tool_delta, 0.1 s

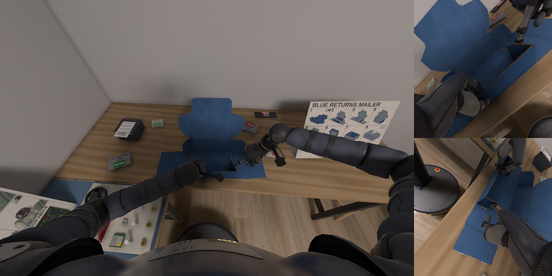R 233 600 306, 36 93 -3, -93 36 9, 0, tips 30 83 88, 24 143 96, 5 40 64, -10 38 59, -21 38 54. L -27 620 269, 0 100 -6, -18 -6 -98, 0, tips 16 -39 122, 20 -51 124, 5 -49 122, -12 -47 120, -27 -50 109. Base. Head -1 52. Camera 665, 0 79 61, 100 0 0

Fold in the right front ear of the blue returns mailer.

R506526484507498496500t501500499i503504496m500500500r500500500l501500500 L499501511499499500500t504467482i499520490m500506497r501502499l500500500 B500500500
